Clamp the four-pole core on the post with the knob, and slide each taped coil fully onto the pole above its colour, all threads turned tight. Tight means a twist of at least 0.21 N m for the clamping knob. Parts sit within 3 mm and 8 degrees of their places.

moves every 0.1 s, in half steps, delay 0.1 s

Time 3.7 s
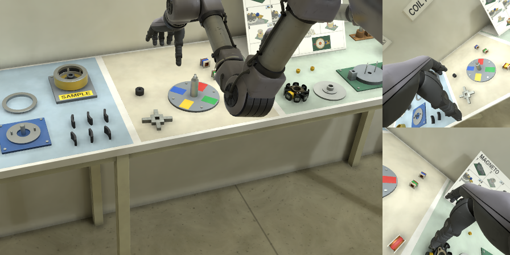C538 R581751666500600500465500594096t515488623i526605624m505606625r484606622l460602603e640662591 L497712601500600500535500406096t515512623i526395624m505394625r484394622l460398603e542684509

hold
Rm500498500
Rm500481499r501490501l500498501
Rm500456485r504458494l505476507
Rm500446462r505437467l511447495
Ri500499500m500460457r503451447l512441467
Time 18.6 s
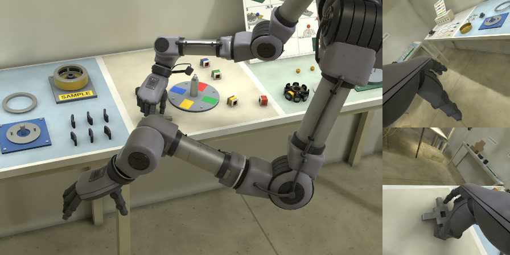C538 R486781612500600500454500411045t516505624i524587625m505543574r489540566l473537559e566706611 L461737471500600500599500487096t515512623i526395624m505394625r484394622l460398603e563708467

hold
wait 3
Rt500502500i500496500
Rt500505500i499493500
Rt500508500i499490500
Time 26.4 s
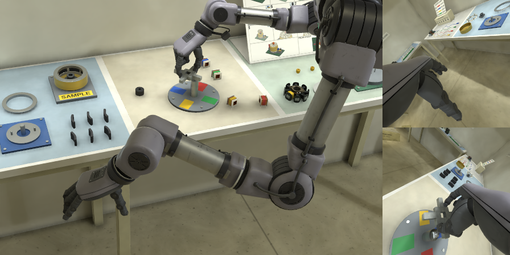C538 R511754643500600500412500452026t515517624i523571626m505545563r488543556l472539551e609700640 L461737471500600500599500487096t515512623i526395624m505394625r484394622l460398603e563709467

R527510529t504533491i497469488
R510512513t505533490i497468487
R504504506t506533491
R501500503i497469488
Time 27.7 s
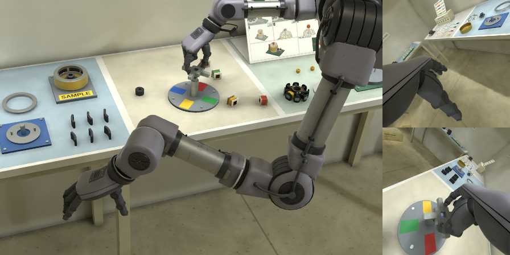C538 R516756648500600500413500450026t514517624i523571626m505545563r488543556l472540551e615693649 L461737471500600500599500487096t515512623i526395624m505394625r484394622l460398603e563709467

R497504497
R500508500
R499508502
R499508502
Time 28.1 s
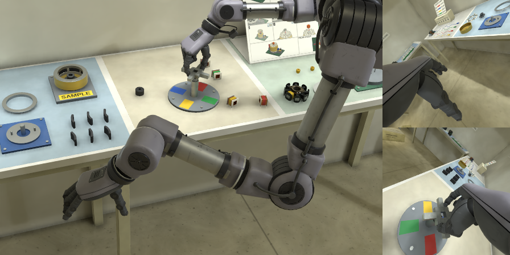C538 R516758648500600500414500449026t514517624i523571626m505545563r488543556l472540551e614694648 L461737470500600500599500487096t515512623i526395624m505394625r484394622l460398603e563709467

R500508500500498500500
R500510500
R500510500
R500508500
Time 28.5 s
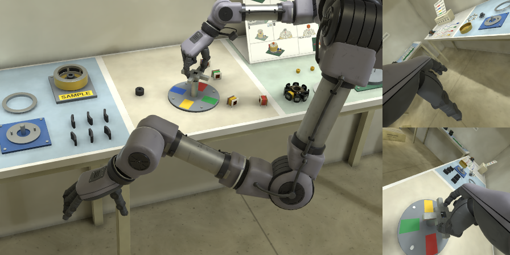C538 R516760648500600500414500449026t514517624i523571626m505545563r488543556l472540551e613695647 L461737471500600500599500487096t515512623i526395624m505394625r484394622l460398603e563709467

R500508500
R500508500
R500510500
R500510500
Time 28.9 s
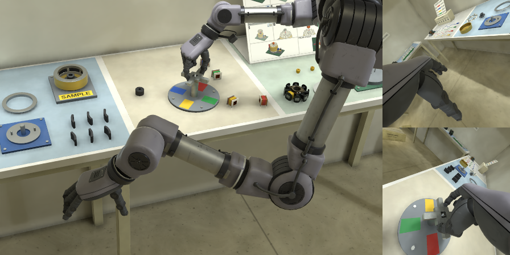C538 R516762648500600500414500449026t514517624i523570626m505545563r488543556l472540551e613696646 L461737471500600500599500487096t515512623i526395624m505394625r484394622l460398603e563709467

R500506500
R500504500
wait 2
Rt503516498i499484496
R500500500t500501500i500500501
Rt500499500i500501500
R502498501
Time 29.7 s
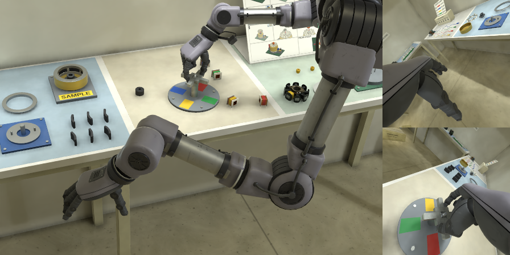C538 R516763648499600500414500448028t514515624i523571626m505545563r488543556l472540551e612697645 L461737471500600500599500487096t515512623i526395624m505394625r484394622l460398603e563709467

R500486500i500500499
R498472499t500499500i500500499
R489464500500502500500t500498500i500502500
R473466502t501500500i500503500m500499503r500499502l500499502
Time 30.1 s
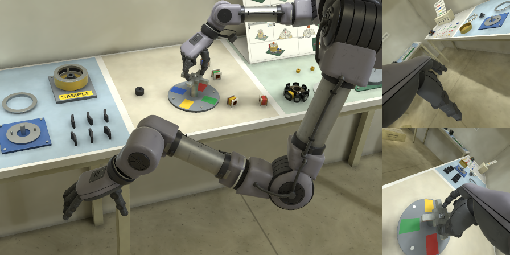C538 R516760648499600500414500449030t514514624i523572625m505545563r488543556l472540551e613695646 L461737471500600500599500487096t515512623i526395624m505394625r484394622l460398603e563709467

R441480501500504500500t500503500m500500506r500498506l500499504
R412496502500508500500t500504500m500500506r500498508l500499504
R400512501498510499500m500500506r500498506l500499505
R395520501500510500500m500499505r500499504l500499504
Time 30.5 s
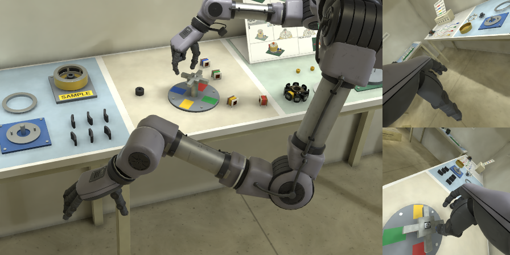C538 R505756648500600500412500452029t514515624i523575625m505544568r489541561l473539554e603699643 L461737471500600500599500487096t515512623i526395624m505394625r484394622l460398603e563709467

R395528501500510500500t500501500m500499504l500499504
R400536501502508501500r500500502
R408542502502508501500
R419546503502508501500
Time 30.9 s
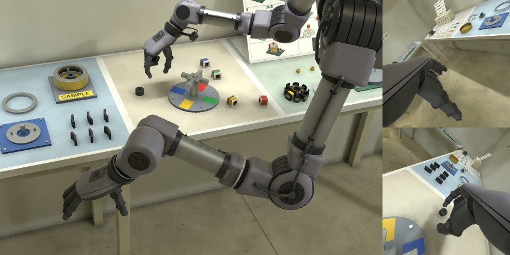C538 R483762648500600499409500458027t515517624i523575625m505543574r489540565l473538559e578703632 L461737471500600500599500487096t515512623i526395624m505394625r484394622l460398603e563709467

R445540501
R473532502
R493520501
R497508501
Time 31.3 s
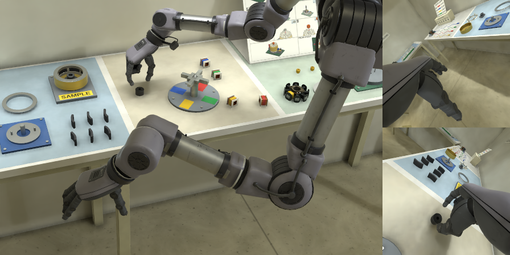C538 R470770648500600499408500461027t515517624i523575625m505543574r489540566l473538559e561699627 L461737471500600500599500487096t515512623i526395624m505394625r484394622l460398603e563709467

hold
hold
hold
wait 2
R501514503
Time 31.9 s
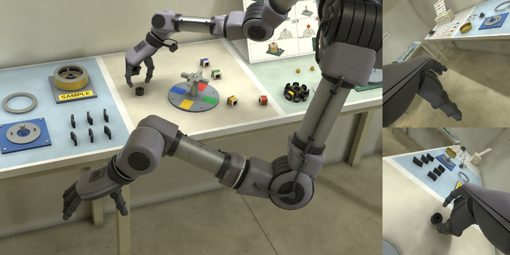C538 R470771649500600500408500461027t515517624i523575625m505543574r489540566l473538559e561699626 L461737471500600500599500487096t515512623i526395624m505394625r484394622l460398603e563709467

R501526503t501502500i500499500
R502530501t501504500i500496500
R500528500t500501500i500499500
R500526500t500503500i500497500
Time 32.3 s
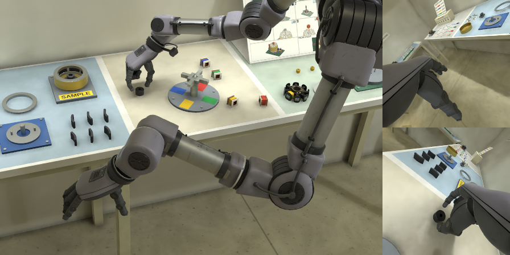C538 R470776649500600500408500461024t515519624i523573625m505543574r489540566l473538559e558698626 L461737471500600500599500487096t515512623i526395624m505394625r484394622l460398603e563709467

R500518500t500506500i500495500
R500508500t500509500i499491500
Rt500506499i499494499
Rt502520494i499481493m500500498r500501498l500500498
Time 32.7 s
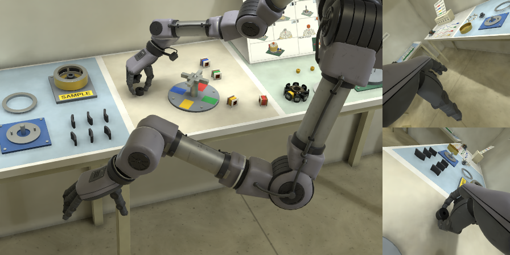C538 R470779649500600500408500461015t515525625i522567626m505543574r489540566l473538559e556697626 L461737471500600500599500487096t515512623i526395624m505394625r484394622l460398603e563709467

R500498500t504534486i498468485m500500497r500500497
R500488500t505539482i497464481m500500497r500500497l500500497
R504472500i497464481m500500497r500500497
R522452500500496500500i497463481m500500497r500500497l500500498
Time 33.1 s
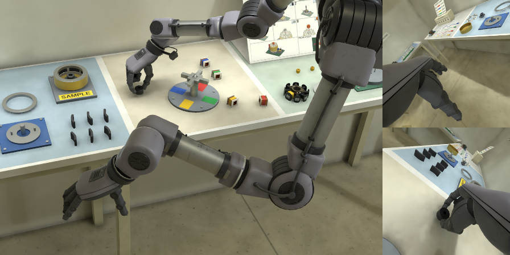C538 R470777649500600500408500461010t510529623i522565625m505543571r489540563l473538557e556697626 L461737471500600500599500487096t515512623i526395624m505394625r484394622l460398603e563709467

R541438500500490500500t511535484i497464481m500500497r500500497l500500498
R563440500501488498500t512532486i497466483m500500497r500500497l500500498
R578444500500486500500t512530488i497468485m500500497r500501497l500501498
R588454498498484499500t512529489i498470487m500500497r500501497l500501498
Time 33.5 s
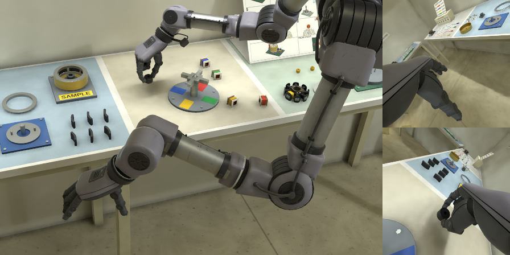C538 R480765649500600501411500455010t510530623i522565625m505543567r489540559l473538554e571702629 L461737471500600500599500487096t515512623i526395624m505394625r484394622l460398603e563709467

R591460500498484499500t511527490i498471488m500500497l500501498
R594464498498484499500t509526490i498472488m500501498r500501499l500501498
R596470499498484499500t506525491i498473489r500501499
R593478500498486499500t505524491i498474489m500501499r500502499l500501499
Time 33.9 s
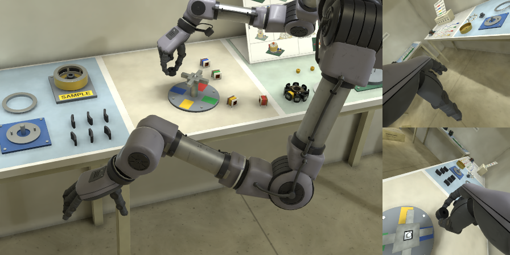C538 R499757649499600501416500445012t516528624i522566625m505544563r488542557l472539552e593701640 L461737471500600500599500487096t515512623i526395624m505394625r484394622l460398603e563709467

R585484499498488499500t504524492i498475490m500501499l500501499
R562494498498492499500
R539500499
R515502500
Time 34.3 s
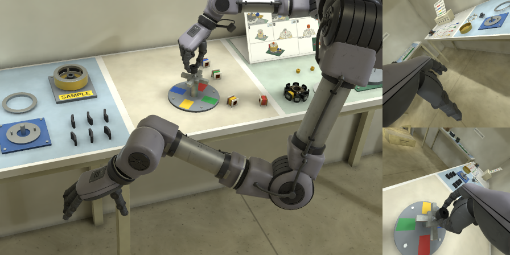C538 R515754649500600501421500439013t515528624i522566625m505545562r488543556l472540551e610692651 L461737471500600500599500487096t515512623i526395624m505394625r484394622l460398603e563709467

R506502500
hold
Rt505525491i498474489
hold
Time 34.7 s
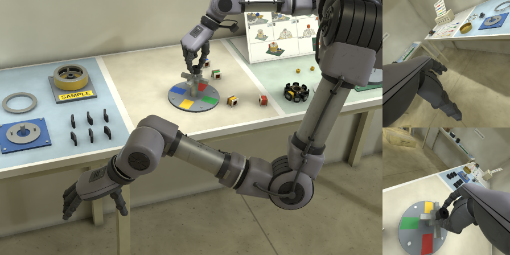C538 R516754649500600500421500439013t515528624i522565625m505545562r488543556l472540550e613691652 L461737471500600500599500487096t515512623i526395624m505394625r484394622l460398603e563709467

hold
Rt506526490i498473488
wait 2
R500502500t505528490i498472488
R500504500
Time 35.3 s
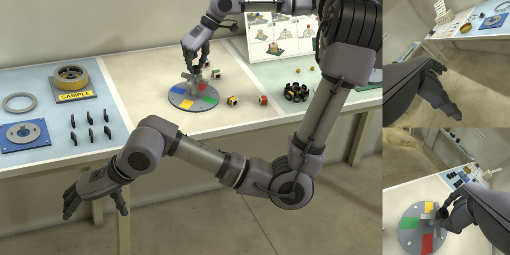C538 R516755649500600500421500439013t516528624i522565625m505545562r488543556l472540550e613691652 L461737471500600500599500487096t515512623i526395624m505394625r484394622l460398603e563709467

R497508501
R497508501
R500508500
R500508500t506526491i498473489
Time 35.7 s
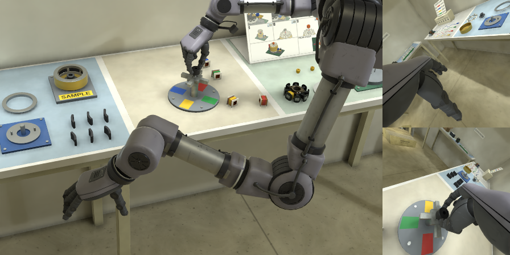C538 R516756649500600500421500439012t515528624i522565625m505545562r488543556l472540550e612692651 L461737471500600500599500487096t515512623i526395624m505394625r484394622l460398603e563709467

R500510500
R500510500
Rt505526491i498475489
R500500500
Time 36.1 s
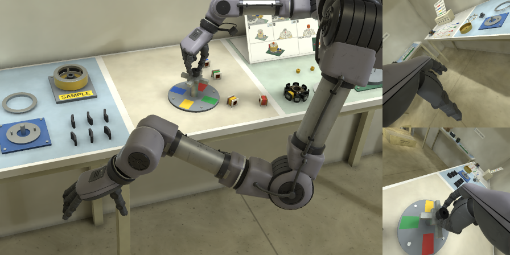C538 R516757649500600500421500439013t515528624i522565625m505545562r488543556l472540550e612693650 L461737471500600500599500487096t515512623i526395624m505394625r484394622l460398603e563709467

hold
hold
R502500501
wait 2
R502500501500522500500
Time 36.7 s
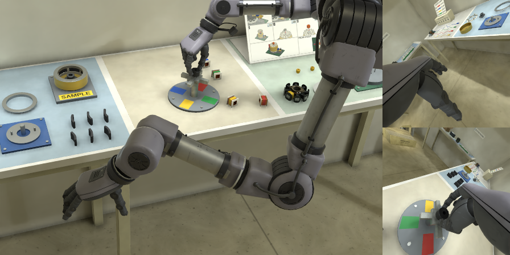C538 R516757649500600500421500439013t515528624i522565625m505545562r488543556l472540550e612692650 L461737471500600500599500487096t515512623i526395624m505394625r484394622l460398603e563709467

R504500500500550500500
R504502500500576500500
R504502500500594500500
R505502498500604500500
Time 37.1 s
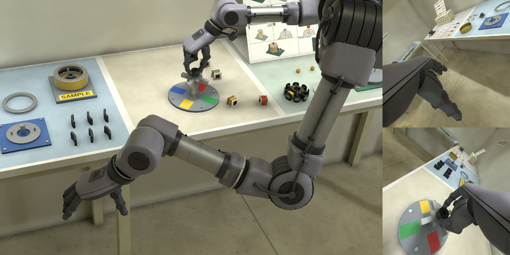C538 R516757649500600500403500475013t514528624i522565625m505545562r488543556l472540550e617694646 L461737471500600500599500487096t515512623i526395624m505394625r484394622l460398603e563709467

R505502498500604500500i498473489
R506500496502594501500
R502500496503574499500t505520494i498479493
R493500501501542498500t502507499i499493498
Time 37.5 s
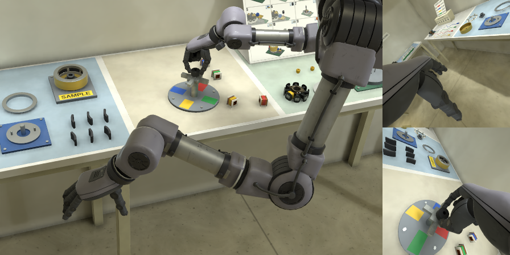C538 R517757649499600500409500542012t514528624i522566625m505545562r488543556l472540550e620705625 L461737471500600500599500487096t515512623i526395624m505394625r484394622l460398603e563709467

R484498506t500499500i500500499
R476498510i500502500
R472498510t501503499
R471498501502494501500t502506499i500503501
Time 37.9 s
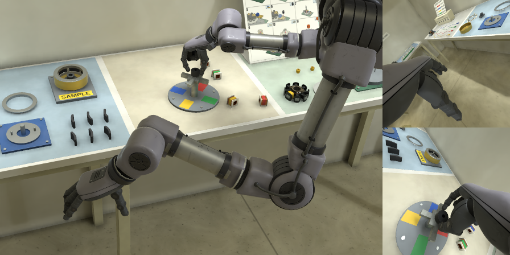C538 R515757650501600500415501553023t512517625i522566625m505545562r488543556l472540550e616708620 L461737471500600500599500487096t515512623i526395624m505394625r484394622l460398603e563709467

R470498494501488503500t503509499i500504500
R466498492501486503500t505508499i501507500m500499503r500499503l500499503
R462498497499486502500t507509499i501509500m500498507r500497506l500499504
R463498506499486502500t507514499m500499508r500497507l500499504
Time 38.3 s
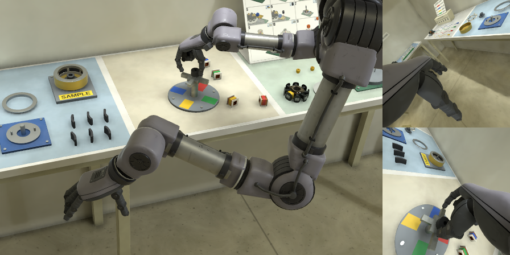C538 R511757649501600500412501547038t512505624i523572625m505544564r488542557l472539552e612709619 L461737470500600500599500487096t515512623i526395624m505394625r484394622l460398603e563709467

R467496516501486503500t504519499i500503500m500500506r500499506l500499505
R479496524502484501500t500521498m500500505r500500504l500499504
R493498527502484501500t497516498l500499504
R507502520500484500500t496506499m500500502
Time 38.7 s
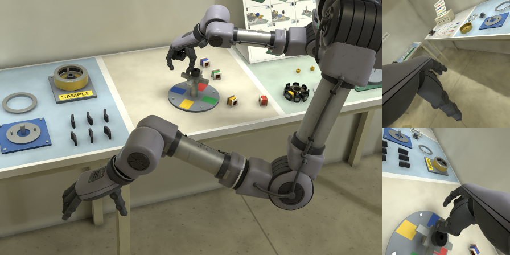C538 R505757651500600500407500538022t519523623i523576625m505543573r489540565l473538558e607709622 L460737471500600500599500487096t515512623i526395624m505394625r484394622l460398603e563709467

R512502512500484500500t496495501r500500501
R517500505500486500500t497491502
R522500499500486500500t498490502
R526502489500486500500t499489502
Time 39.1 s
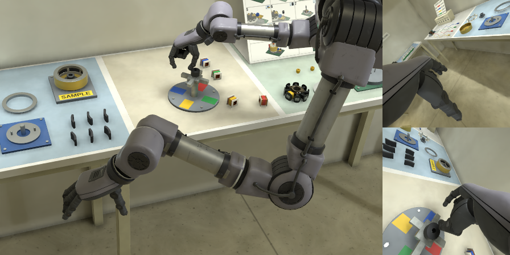C538 R507757654500600500404500528020t515525623i523576625m505543574r489540566l473538560e610706629 L460737471500600500599500487096t515512623i526395624m505394625r484394622l460398603e563709467

R527504481498486499500t500487502
R522506473498486499500t503485501
R511506468498488499500t505487501
R497504466497488501500t507493500
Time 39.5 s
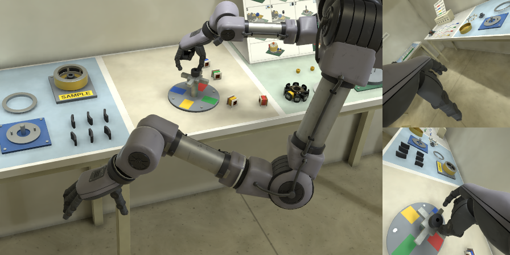C538 R512757651500600501402500517033t510512624i523576625m505543574r489540566l473538560e615704631 L461737471500600500599500487096t515512623i526395624m505394625r484394622l460398603e563709467

R486500472499486502500t506500500
R479498483500486500500t504504500
R475498487500486500500t502507500
R471498496500486500500t501510500
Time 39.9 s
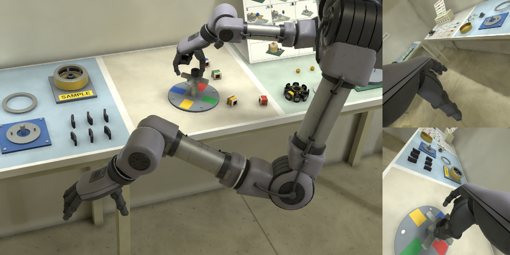C538 R510757646500600500400500508041t518504624i523576625m505543574r489540566l473538560e614705629 L461737470500600500599500487096t515512623i526395624m505394625r484394622l460398603e563709467

R471498503500486500500t499514500
R475498513499486502500t497516500
R483498521502486501500t496515500
R495498526502486501500t491511499
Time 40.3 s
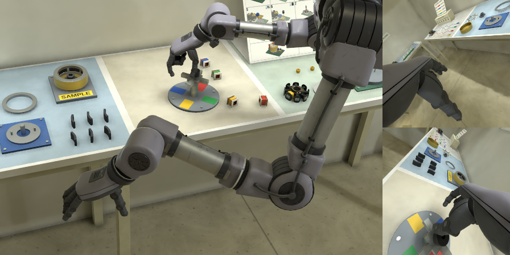C538 R505757645500600499400500498029t523517624i523576625m505543574r489540566l473538560e609706630 L461737470500600500599500487096t515512623i526395624m505394625r484394622l460398603e563709467

R506500522500484500500t492503500
R518502514500484500500t494499500
R523502507500486500500t497497500
R528502501500486500500t499494500
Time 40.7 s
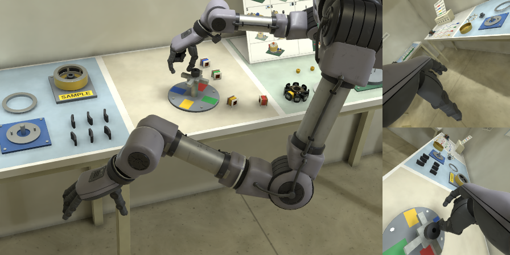C538 R506757650500600500401500487020t513525624i523576625m505543574r489540566l473538560e609703636 L460737471500600500599500487096t515512623i526395624m505394625r484394622l460398603e563709467

R529502493500486500500t500491501
R527504483498486499500t502488502
R523504477499486497500t505487502
R512504471498488499500t507490501
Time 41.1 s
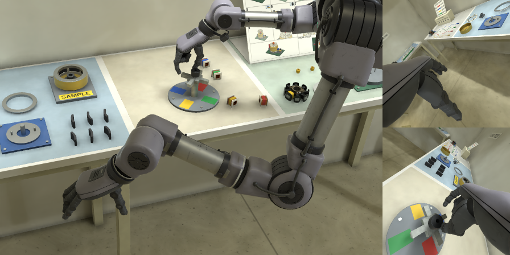C538 R511757649500600501403500477026t507519624i523576625m505543574r489540566l473538560e613699640 L460737471500600500599500487096t515512623i526395624m505394625r484394622l460398603e563709467

R501504466498488499500t510495500
R489502469498488499500t509502500
R480498476500488500500t508507500
R475498483499488502500t505511500
